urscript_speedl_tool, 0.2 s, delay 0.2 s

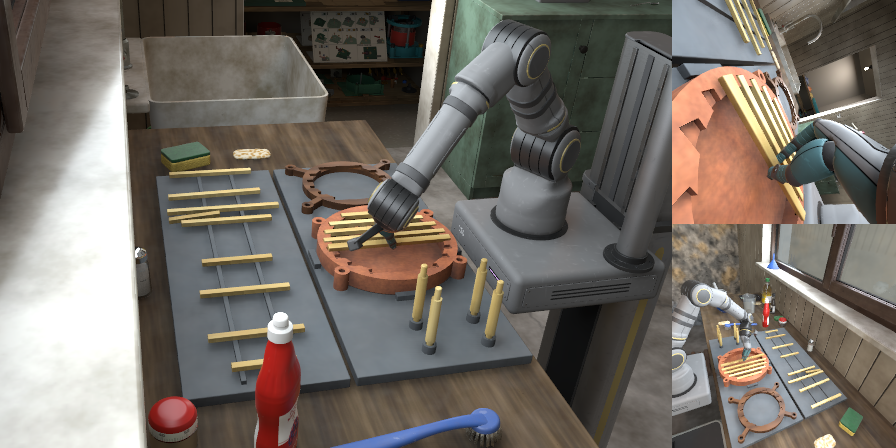R 144 714 1164, 31 91 28, -25 -20 95, 0, tips 13 29 106, 13 50 106, 5 35 55. Base. Camera 779, 3 51 86, 100 -6 0

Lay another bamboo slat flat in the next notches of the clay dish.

speedl(in_tool([0.001, 0.004, 0.001, 0.04, -0.03, -0.03]), a=5)
rq_move(254)
set_thumb([0.000, 0.000, 0.000])
set_index([0.000, 0.000, 0.000])
set_middle([0.000, 0.000, 0.000])
set_base([0.000, 0.000, 0.00])
